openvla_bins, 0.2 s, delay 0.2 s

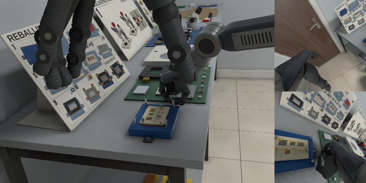R 108 37 818, 8 90 43, -66 -28 70, 1, tips 18 35 106, 19 57 108, 7 44 65, -10 40 59, -21 40 53. L -12 -20 262, 10 91 41, 95 3 -30, 96, tips 15 12 123, 21 -106 124, 4 -106 125, -13 -107 122, -28 -104 102. Base. Camera 390, -9 -91 -41

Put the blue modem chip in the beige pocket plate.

124 118 116 123 78 105 0 128 128 128 128 128 128 128 129 128 128 129 127 128 128 127 128 128 128 128 128 128 255 128 128 128 128 128 128 128 128 128 128 128 128 128 128 128 128 128 128
